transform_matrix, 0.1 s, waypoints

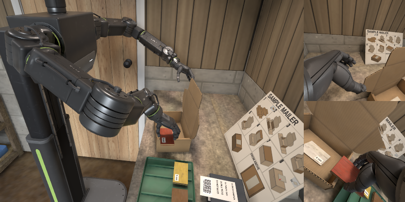R 465 -58 934, 0 0 -100, 99 15 0, 50, tips 13 8 105, 18 71 105, 3 71 105, -11 71 102, -23 67 92. L 546 294 1042, 8 -74 -67, -99 -11 0, 60, tips 13 -3 105, 17 -75 106, 4 -75 105, -10 -76 102, -23 -77 91. Base. Camera 465 -686 1440, -9 87 -48, 99 11 2
right matrix: -0.148 0.989 -0.003 0.465 0.989 0.148 -0.002 -0.058 -0.002 -0.003 -1.000 0.934; gripper: 0.050; thumb: 0.013 0.008 0.105; index: 0.018 0.071 0.105; middle: 0.003 0.071 0.105; ring: -0.011 0.071 0.102; little: -0.023 0.067 0.092
left matrix: 0.075 -0.994 0.079 0.546 -0.663 -0.109 -0.740 0.294 0.745 0.003 -0.668 1.042; gripper: 0.060; thumb: 0.013 -0.003 0.105; index: 0.017 -0.075 0.106; middle: 0.004 -0.075 0.105; ring: -0.010 -0.076 0.102; little: -0.023 -0.077 0.091
base: 0.000 0.000 0.000

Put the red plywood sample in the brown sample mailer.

right matrix: -0.080 0.997 0.003 0.481 0.997 0.080 -0.002 0.062 -0.002 0.003 -1.000 0.917; gripper: 0.036; thumb: 0.014 0.030 0.102; index: 0.018 0.061 0.104; middle: 0.004 0.064 0.104; ring: -0.010 0.069 0.102; little: -0.023 0.068 0.091
left matrix: 0.068 -0.995 0.077 0.546 -0.668 -0.103 -0.737 0.293 0.741 -0.001 -0.671 1.042; gripper: 0.059
base: 0.000 0.000 0.001
